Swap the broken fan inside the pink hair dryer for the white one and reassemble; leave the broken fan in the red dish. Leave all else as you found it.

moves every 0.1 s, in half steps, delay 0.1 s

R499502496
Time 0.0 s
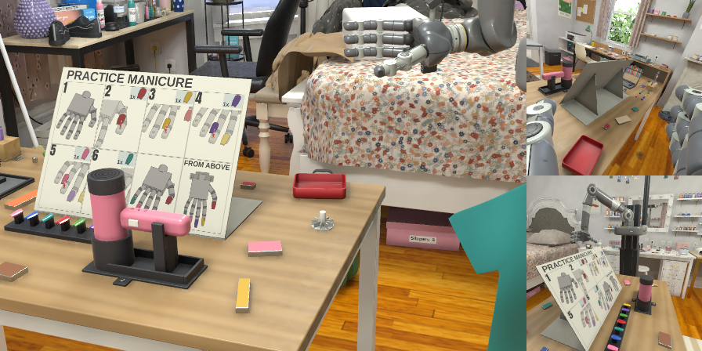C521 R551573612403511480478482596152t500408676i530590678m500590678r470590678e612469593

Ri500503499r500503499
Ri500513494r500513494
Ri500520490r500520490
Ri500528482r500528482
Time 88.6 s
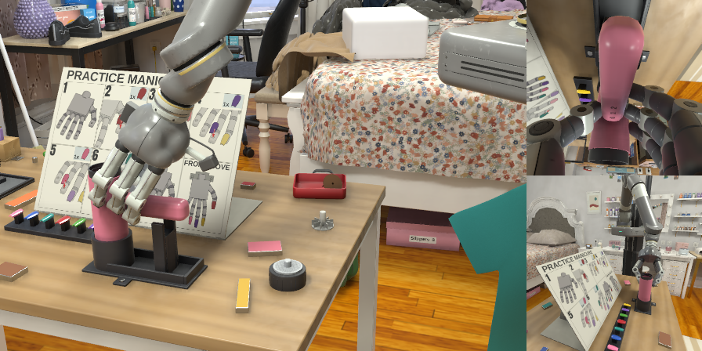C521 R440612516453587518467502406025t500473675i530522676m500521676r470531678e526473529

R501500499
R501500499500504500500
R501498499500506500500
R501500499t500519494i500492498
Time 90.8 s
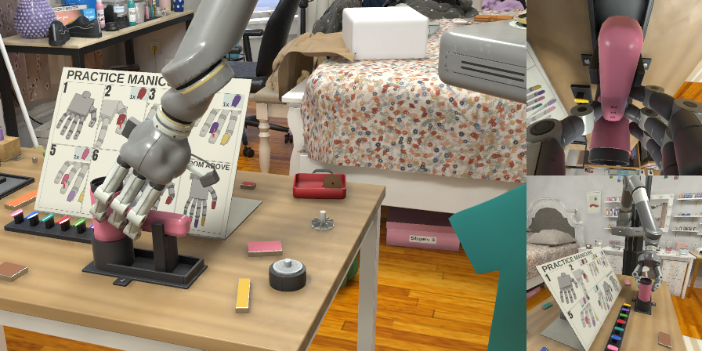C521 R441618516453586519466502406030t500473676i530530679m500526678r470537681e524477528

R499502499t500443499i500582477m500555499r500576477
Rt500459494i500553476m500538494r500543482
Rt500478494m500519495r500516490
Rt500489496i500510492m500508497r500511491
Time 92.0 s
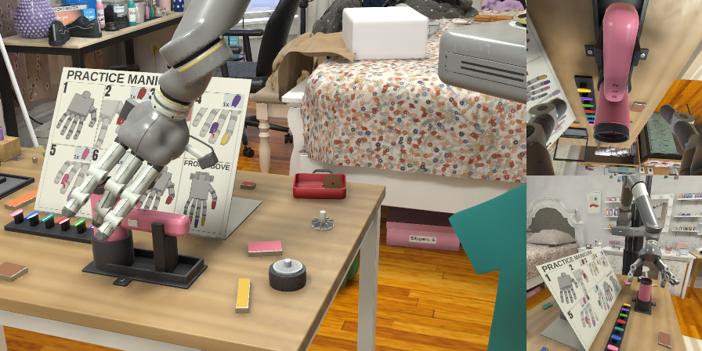C521 R441606516453586519466502406123t500424677i530625657m500571678r470624657e530467530

R527442505492508497500t500506499m500489499
R539464510487512495500t500507499m500488500
R555488512482516492500t500508500m500487501
R569508515478520491500t500509500m500487500
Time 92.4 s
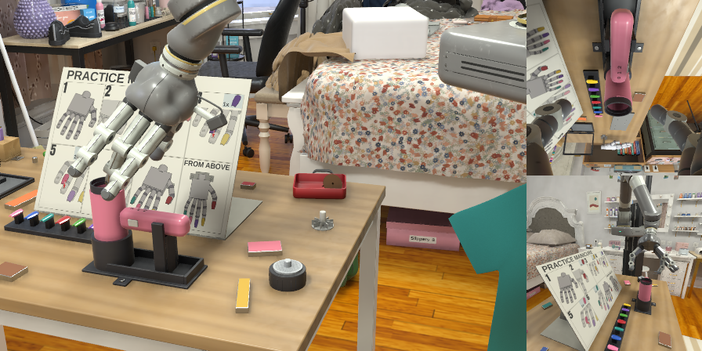C521 R446596517456588516461497408106t500430676i530625657m500559678r470624657e536460534

R577522518475524491500t500509500m500488495
R580528518475526491500t500509500m500488489
R580528518476526489500t500509500m500487483
R582528517475526488500t500510500m500489487
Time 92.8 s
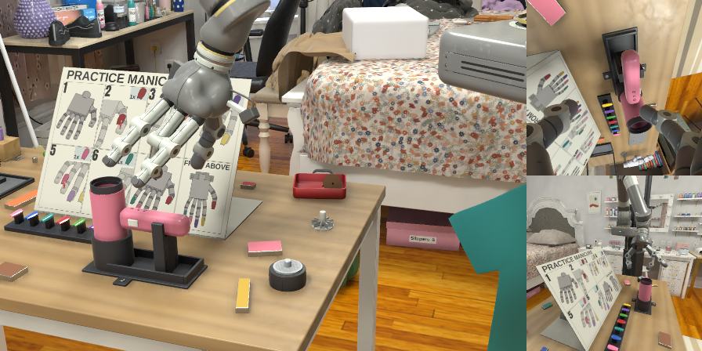C521 R465600521464593506443483420077t500441676i530625657m500541671r470624657e542455543

R580528518476526487500t500510499m500489492
R579528519478524485500t500511493m500490498
R579528517478526485500t500512488m500494499
R574528518478526485500t500512484m500495500
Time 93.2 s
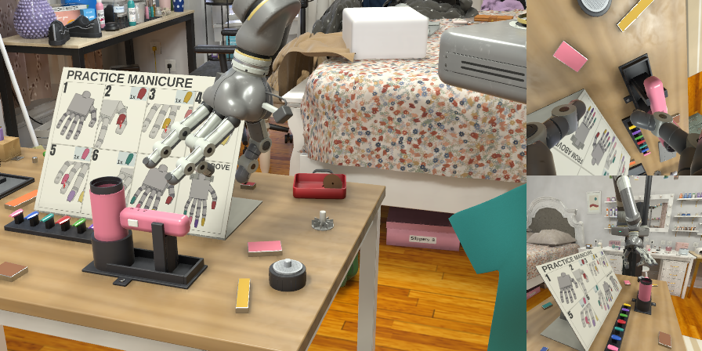C521 R483606525474596495426477437051t500453673i530625657m500527660r470624657e546454553

R570526519479526487500t500513487e518516568
R566524520481528485500t500510492
R562524519481528485500t500507497
R557522520482528484500t500505500
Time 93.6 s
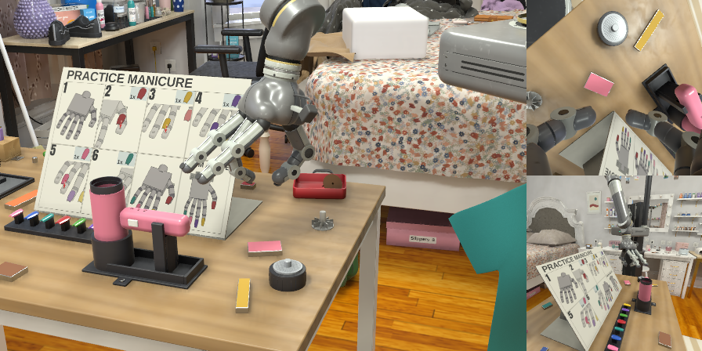C521 R498611529482597486412478458033t500468657i530625657m500524660r470624657e550457566

R556522519483528485500t500505501
R555522520485528484500m500498499
R555520520484528483500t500504499i500498502m500495498r500497503
R555518520485530484500t500499500i500499500m500499500r500501500
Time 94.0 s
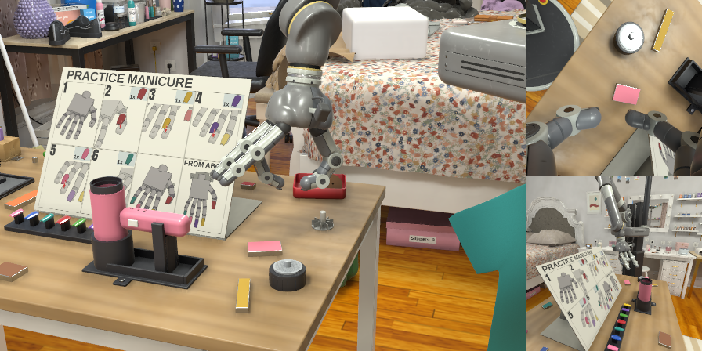C521 R511616534490597477403485481027t500473658i530625657m500523660r470624657e556463581

R550518521488530484500t500501500m500501501
R542516518489530486500i500502498
R535512519492530488500
R528508523495532491500m500501500
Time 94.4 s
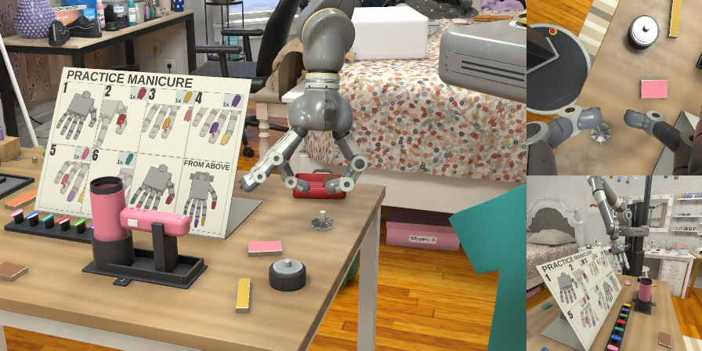C521 R521619538494595470400495505026t500473658i530621661m500523660r470624658e562467590

R518502525499534496500
R511500523501534499500
R506498521501536499500
R505496523500536500500
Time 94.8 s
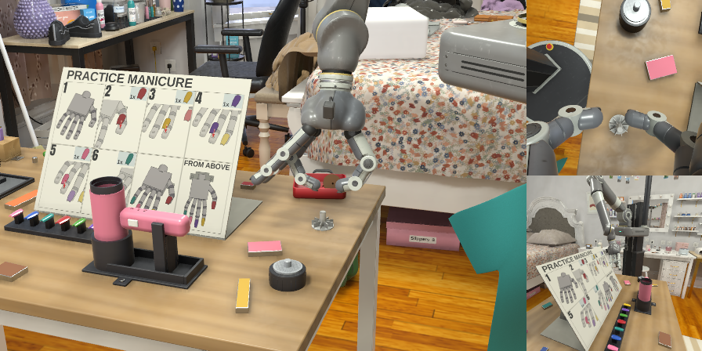C521 R525620543489595471405499531026t500474658i530623659m500523660r470624658e563463587

R505496526499536501500
R506498524499536501500
R504498524499536501500
R505496523499534501500
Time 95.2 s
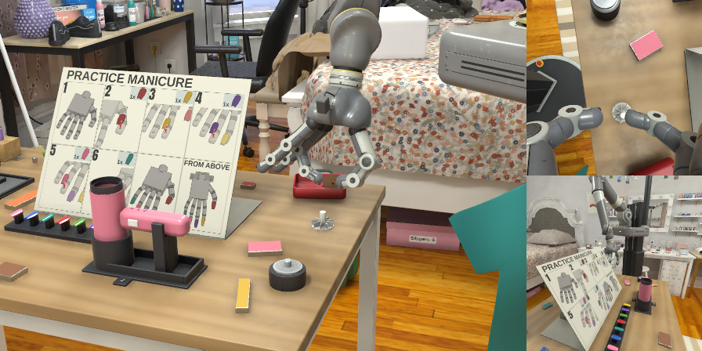C521 R525619549481595475418498557026t500474658i530623659m500523660r470624658e564460585

R506496524497534503500
R505498523497534503500
R506502521497532503500
R504506519496528504500
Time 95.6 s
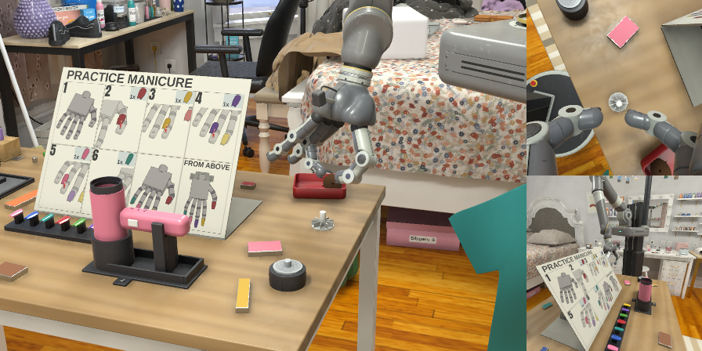C521 R526619554473594479436499577026t500474658i530623659m500523660r470624658e566458585

R502508514497522503500e498508507
R502508511499516501500e493506501
R501510504499510501500e494508503
R501508501e494508503
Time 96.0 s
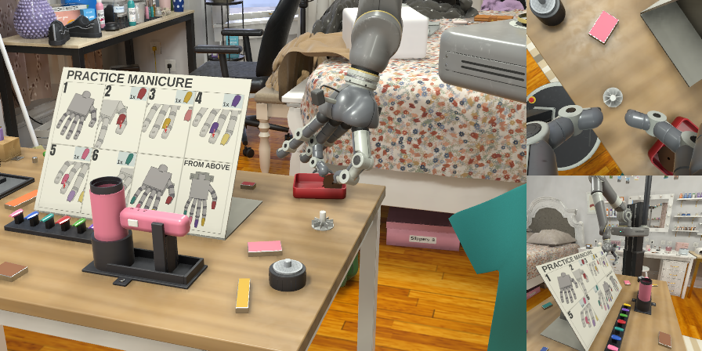C521 R526620557468593481449500586026t500474658i530623659m500523660r470624658e565460587

Re496502501
hold
hold
hold
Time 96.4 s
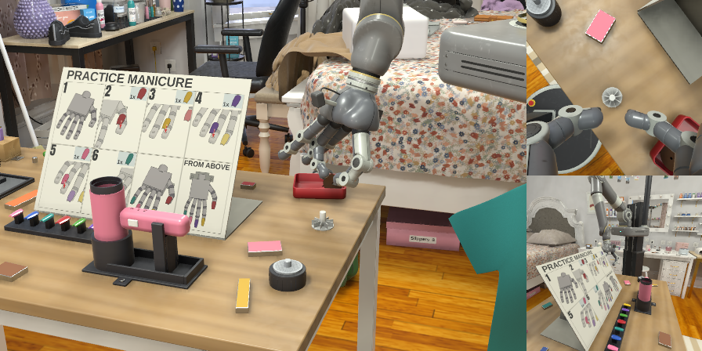C521 R527621557468593481449500586026t500474658i530623659m500523660r470624658e565461587

R497506500500496500500t500501500i500502498m500499500r500501499
R494512497500488500500t500503499i500500499m500496498r500499500
R490522495500478500500t500501500i500502498m500499500r500501499
R487532493500472500500t500502499i500501499m500496498r500501499
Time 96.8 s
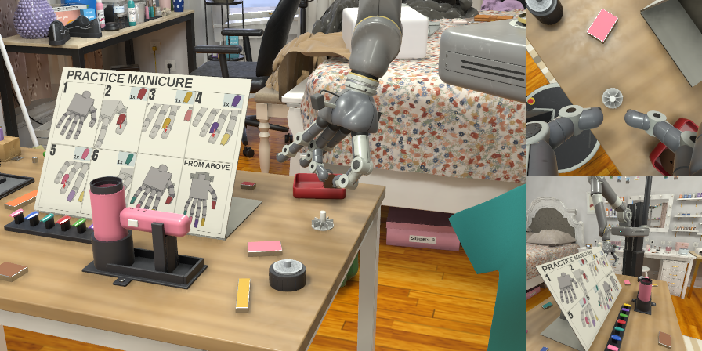C521 R526623557469593479444500583023t500475657i530621660m500522659r470621660e564464589

R487538493500468500500t500502501i500504496m500499501r500504496
R487538493500470500500t500501500m500498500r500503497
R490536493500478500500t500501500m500501501r500504496
R493532496500486500500t500501500i500503497r500503497
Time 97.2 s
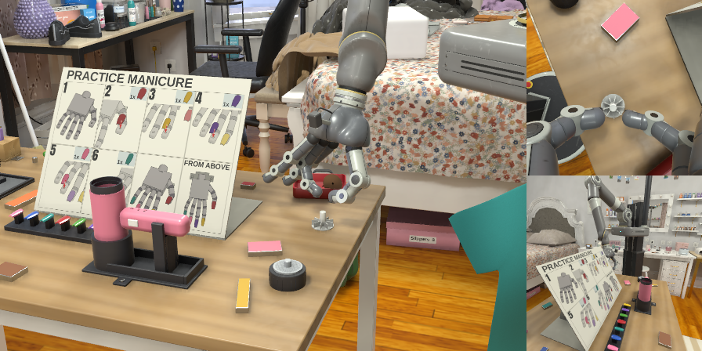C521 R523631555475593473426500568020t500477658i530620661m500520660r470620661e561474595

R499522499500494500500i500503497
R500514500500498500500t500504500i500506495m500496500r500505496
Rt500505500
Rm500495500
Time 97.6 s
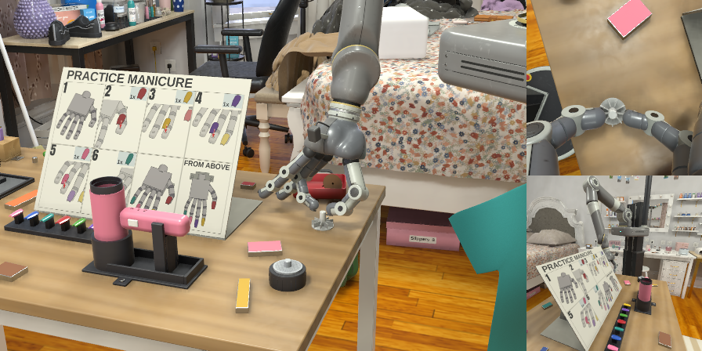C521 R523636554476593471423500564017t500479658i530620661m500519660r470620661e559478596

Rt500504500i500503497m500495500
Rt500503500m500496500
Rt500503500m500495500
Rt500504500m500495500
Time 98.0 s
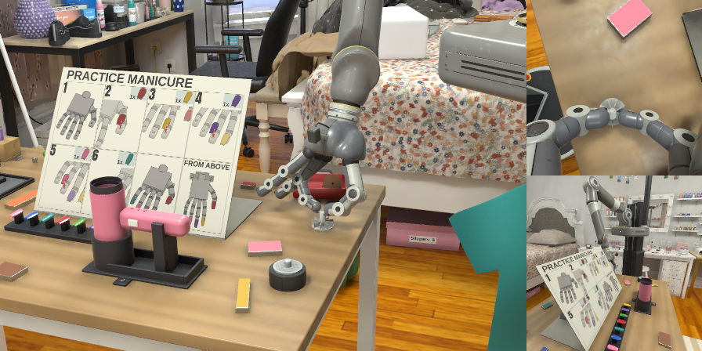C521 R523636554476593471423500564007t500483658i530622659m500514660r470623659e559477596

Rt500504500m500495500
Rt500500499m500499499
Rt500501498i500501499m500496497r500499500
Rt500502498i500498501r500497503
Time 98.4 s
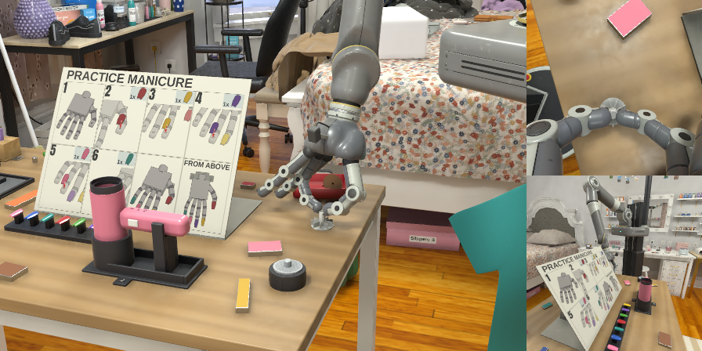C521 R523636554476593471423500564005t500484658i530621660m500512660r470622659e559477596

Rt500503498i500497503m500495498r500495504
Rt500504498i500497503m500494497r500496503
Ri500496503m500495498r500494504
Rt500503499m500497499r500493505
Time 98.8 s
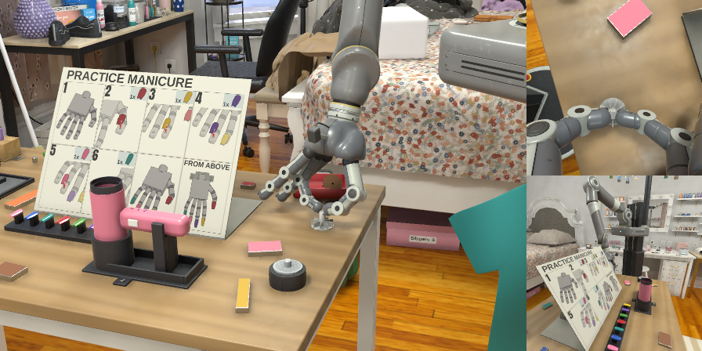C521 R523636554476593471423500564005t500484658i530615665m500512660r470616665e559477596

R500502500i500499501r500494504
Rr500494504
Rm500496499
Ri500501499m500495498r500496502
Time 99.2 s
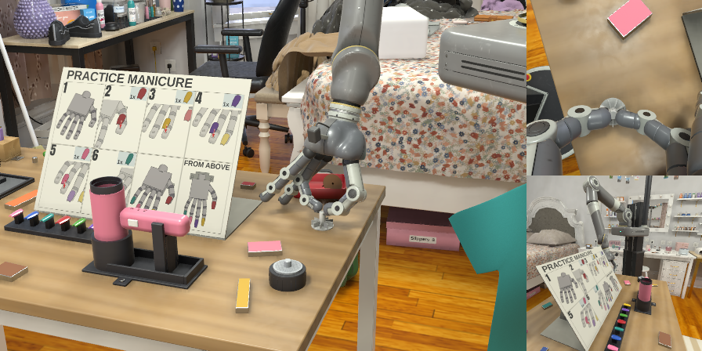C521 R523636554476593471423500564005t500484658i530613667m500512660r470607670e559477596

Rt500504498i500499501r500495503
Ri500497502m500494497r500494503
R499500499t500505497i500495504m500493496r500492504
R499494499m500492496
R499484496t500504498m500493497r500493503
R499472490499500499500t500503498i500499500m500496498r500497502
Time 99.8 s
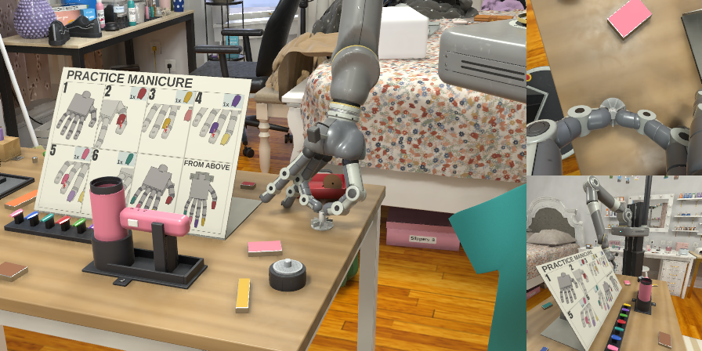C521 R522635554476593471423500564004t500484658i530608670m500512660r470599674e560476595

R495464477497502497500t500502499i500504497r500503499
R490458460499502496500i500507495r500507497
R486454444497502494500t500503499r500507496
R481452430496504493500t500503498r500504498
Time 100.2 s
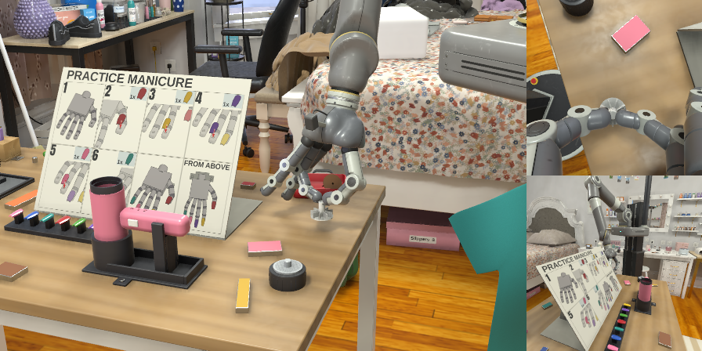C521 R521626547478593471424503565004t500484658i530607671m500511660r470601673e560468589

R474454426497504491500t500504498i500503498m500495497r500499500
R464456427499504493500i500501499m500494497r500495502
R453456432497506494500t500505497m500493496r500494503
R441454443497506497500i500499500m500492496r500495503
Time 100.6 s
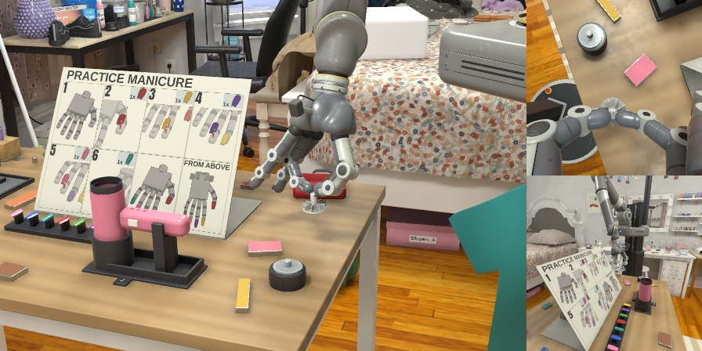C521 R516617533482594470427507568004t500484658i530609669m500511660r470601673e555461579

R431454455497504500500r500496502
R423456462499504501500
R417458473500504503500i500504497m500494497r500498501e492494480
R414462485501504504500m500493496e490500487
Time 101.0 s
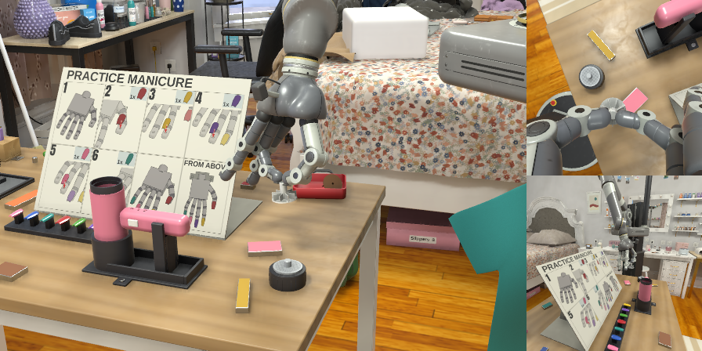C521 R501607522482594470430509571004t500484658i530603673m500511660r470596676e553456570

R410466497501504504500t500503498m500495497e486506491
R406470506501504504500i500508495m500497498r500504498e483512494
R408474513501504504500i500510493r500507496e482518498
R406476517503504506500i500511493r500509495e480520499
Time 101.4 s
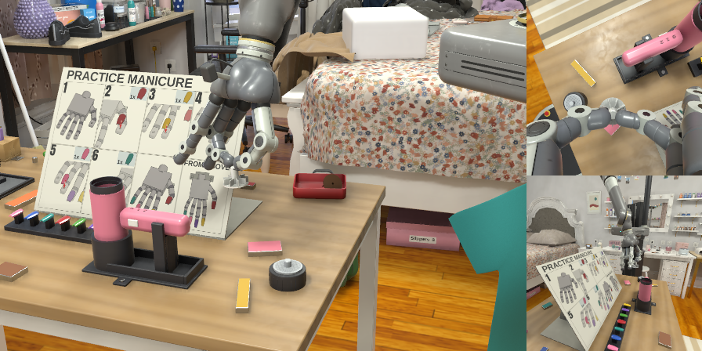C521 R478599521478593472432506573004t500484658i530604673m500512660r470597675e549458568

R403476520503504506500t500502499i500508494m500496498r500507496
R405476518503504506500
R409480517503504506500
R415488514503504506500t500503499
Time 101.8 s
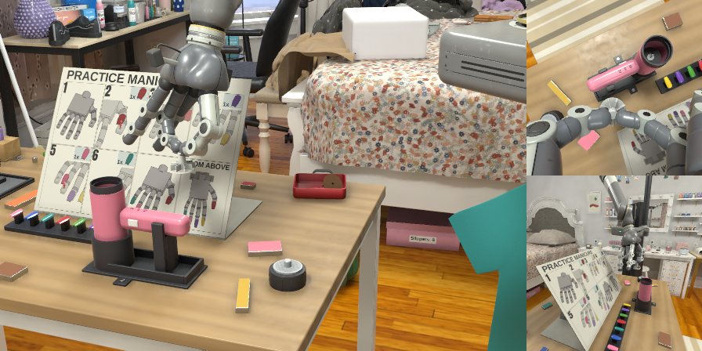C521 R457594525474593474434503575004t500484658i530609670m500512660r470605671e543464567

R426496509t500503498i500504497m500495497r500499501
R440502504501502504500t500504498i500503498m500494497r500496503
R458508502i500501499m500493497r500493504
R475510499m500494497
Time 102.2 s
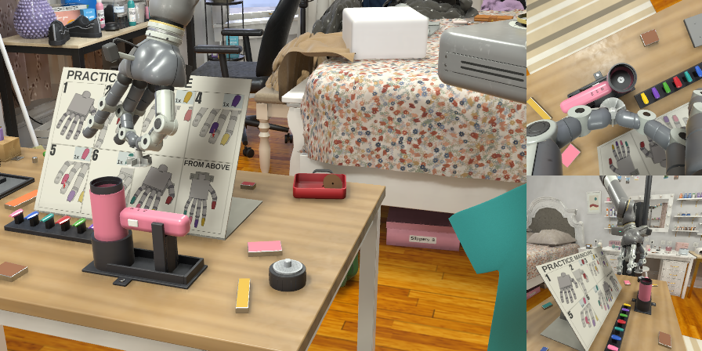C521 R442593526472593475435501576004t500484658i530608670m500512660r470603672e537471565

R489506500t500503498m500495497
R497502500t500502499i500505497m500496498r500501499
Ri500508495r500504498
Ri500508494r500506497
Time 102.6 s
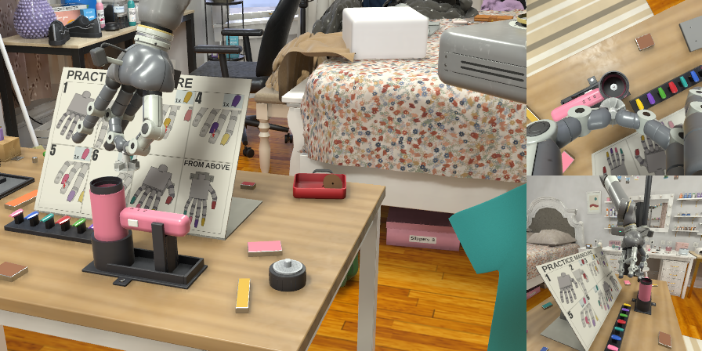C521 R439595526471593475435500576004t500484658i530605672m500511660r470599675e536472564

R500500500i500506495r500506497
R497500497
R490500493i500498501r500503498
R483500485i500495503
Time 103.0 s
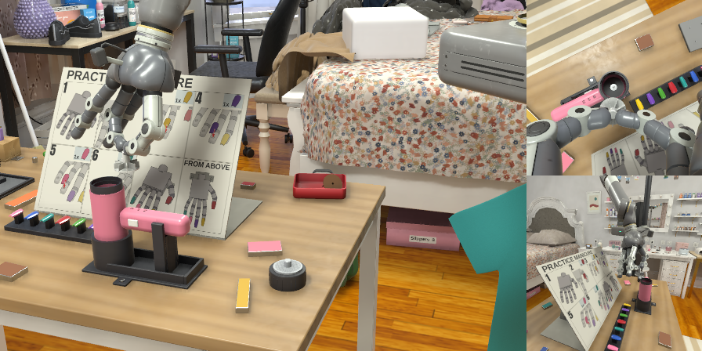C521 R439595525471593475435500576004t500484658i530613666m500511660r470605671e535473564

R474502478
R470504476
R474510481
R482512487
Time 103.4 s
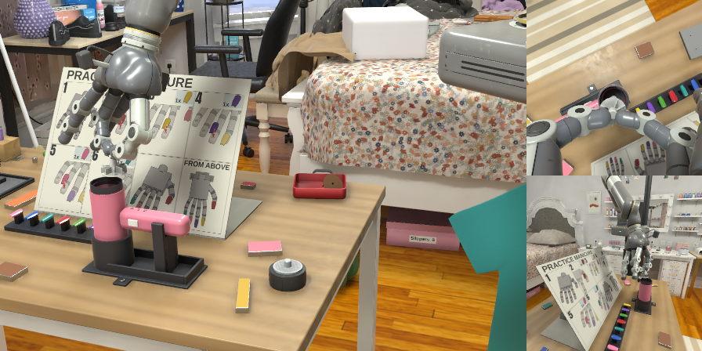C521 R434595521471593475435500576004t500484658i530608669m500511660r470607670e532476561

R492512494
R497510497
R501508499
hold
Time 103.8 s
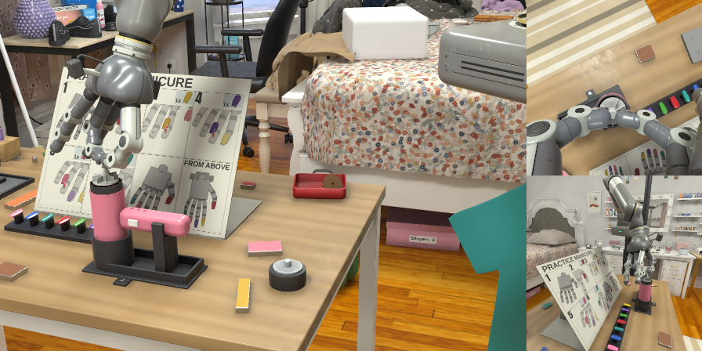C521 R431598519471593476435500576004t500484658i530608669m500511660r470607670e530479559

hold
hold
R500500500
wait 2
R501502501
R501506501
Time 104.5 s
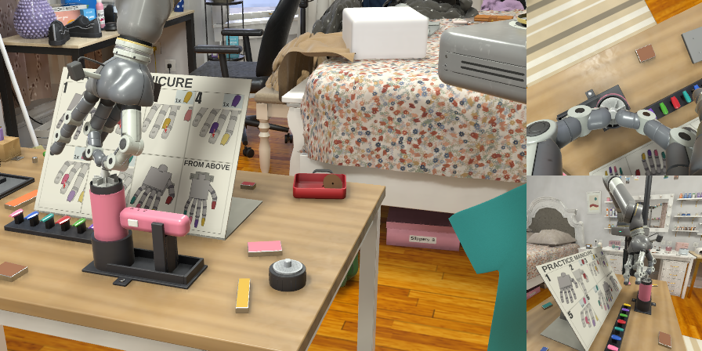C521 R431599519471593476435500576004t500484658i530608669m500511660r470607670e530479559

R500512500
R500516500
R500518500
R500516500
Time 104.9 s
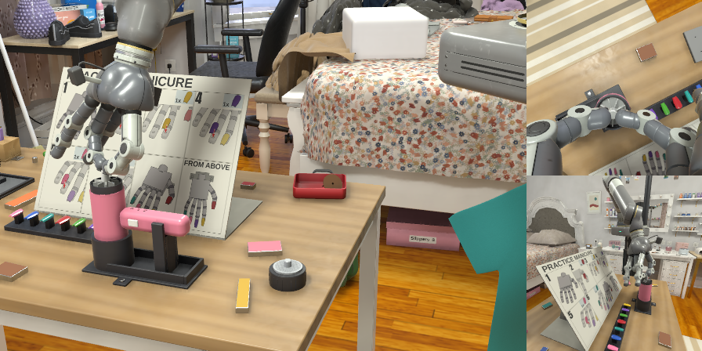C521 R431602519471593476435500576004t500484658i530608669m500511660r470607670e529481559

R500514500m500497499
Rt500501500m500499500
Rt500499500m500501500
Rt500497500m500502500
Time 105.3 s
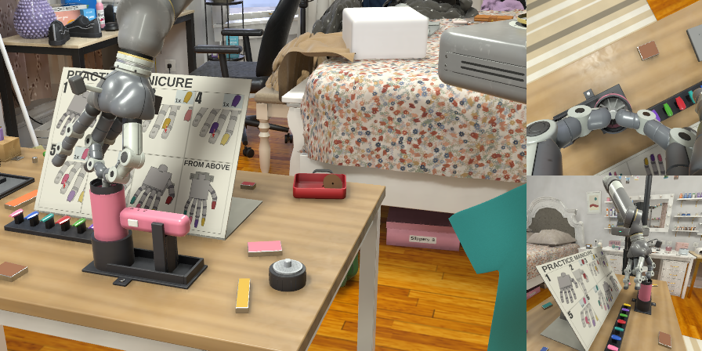C521 R431604519471593475435500576004t500484658i530608669m500512660r470607670e528482559

Rt500496500m500504500
Ri500507496m500505500r500507495
Ri500512492r500512492
Ri500512491m500503500r500513491
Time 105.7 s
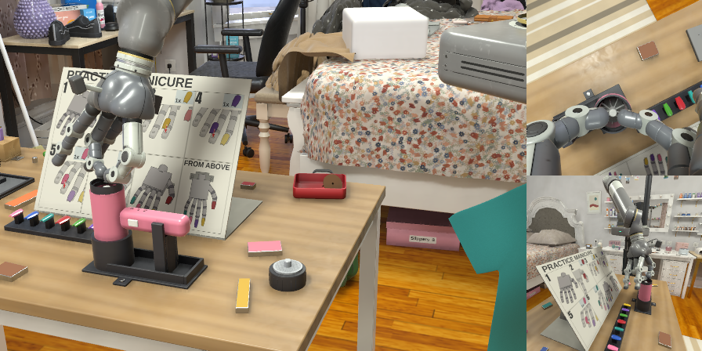C521 R431604519471593476435500576012t500480658i530612667m500515660r470610668e528482559

Ri500509493r500510492
Ri500506495r500507494
R501494501
R501486501i500502498
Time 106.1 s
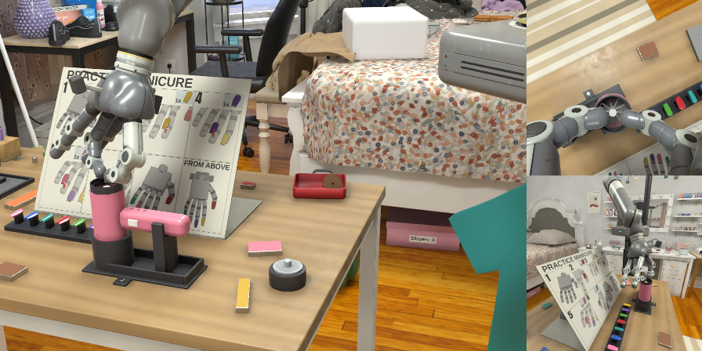C521 R431604519471593476435500576014t500480658i530624658m500518660r470622659e528481559

R510478499500498500500r500502499
R521472494500496500500t500497500m500504500
R540470490500492500500t500494500i500503498m500506500
R560472485499486499500
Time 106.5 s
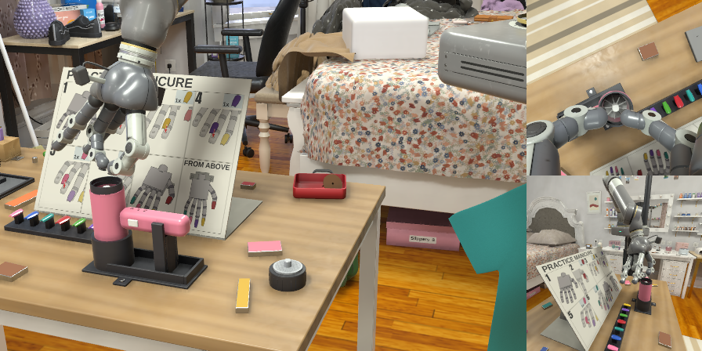C521 R435599519471592475434500575017t500479658i530622659m500519660r470625657e532475560

R580480483499482499500i500502498e539462529
R593490479499480499500e541464532
R601498476499478499500
R603500475497476500500
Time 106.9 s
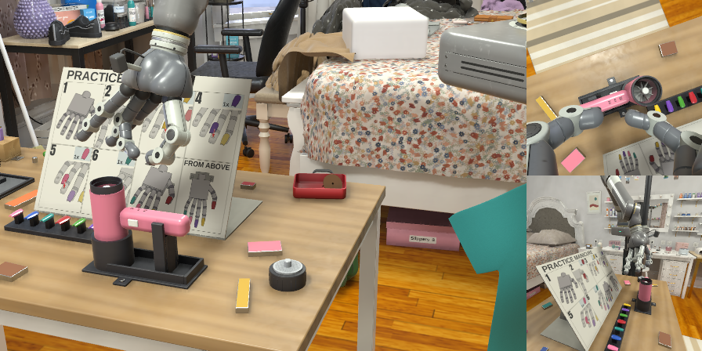C521 R453595515475592471424500565026t500474658i530625657m500523661r470625657e541466566

R604502473497476500500
R604504476496476498500
R598514476496478498500
R593526479497480500500
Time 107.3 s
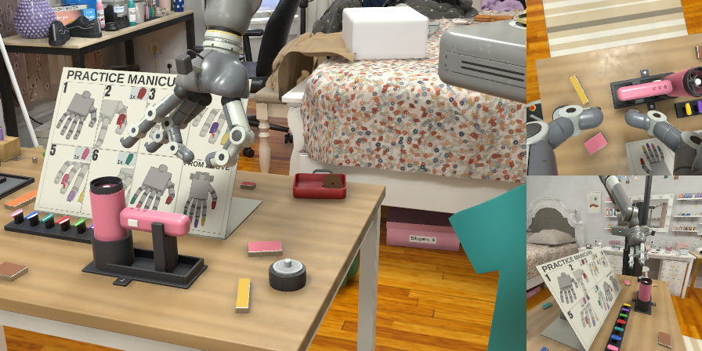C521 R476596510480592465414500551026t500474658i530625657m500523661r470625657e549461571

R585542480497480500500
R578556481496482501500
R570568484496486501500
R558574486497488500500
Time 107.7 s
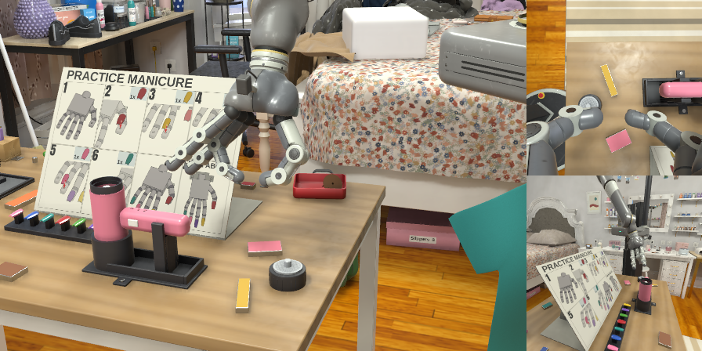C521 R495606505484591461407500538026t500474658i530625657m500523661r470625657e547464573

R544568489499490499500
R533556491500492500500
R520538498
R510524499
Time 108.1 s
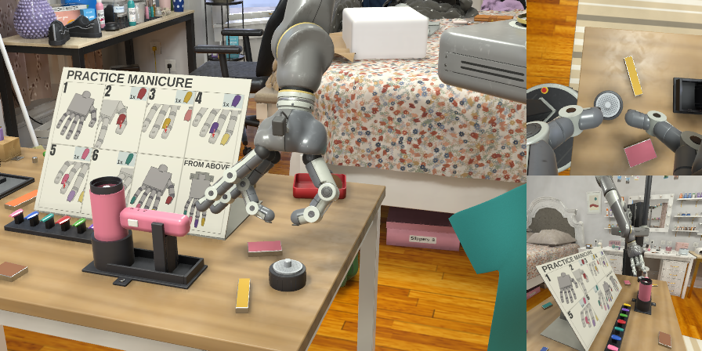C521 R504619503487590459405500531026t500474658i530625657m500523661r470625657e541470571

R503510500500500500500
hold
R500500500
hold
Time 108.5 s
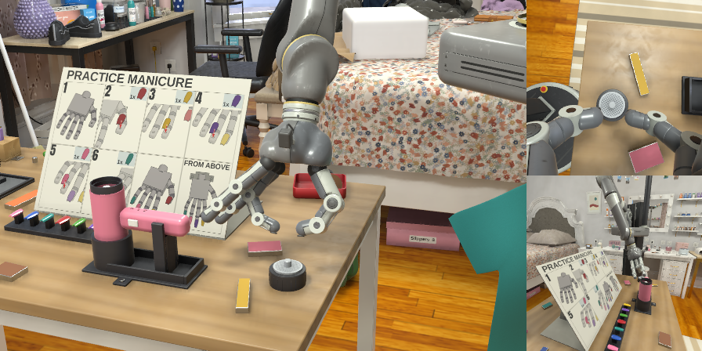C521 R505622503487590459405500531026t500474658i530625657m500523661r470625657e539472570

Rt500502500m500499500
R499508499t500504499i500498502m500496498r500499501
R499516496t500503500i500499500m500497500r500500499
R499528490t500502499i500499501m500497499r500499500
